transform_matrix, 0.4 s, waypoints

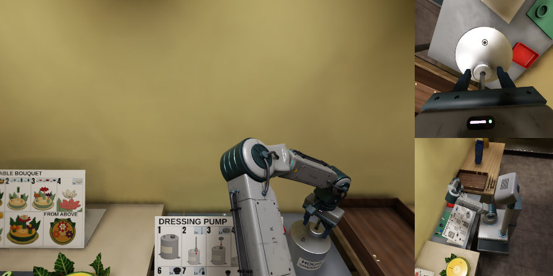R 453 -301 173, -1 -1 -100, 85 53 -1, 60. Base. Camera 14 140 813, 87 -9 -48, -11 -99 0
matrix: -0.530 0.848 -0.006 0.453 0.848 0.530 -0.005 -0.301 -0.001 -0.008 -1.000 0.173; gripper: 0.060
base: 0.000 0.000 0.000

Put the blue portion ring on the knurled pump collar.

matrix: -0.675 0.737 -0.001 0.457 0.737 0.675 -0.002 -0.272 -0.001 -0.003 -1.000 0.270
base: 0.000 0.000 -0.001
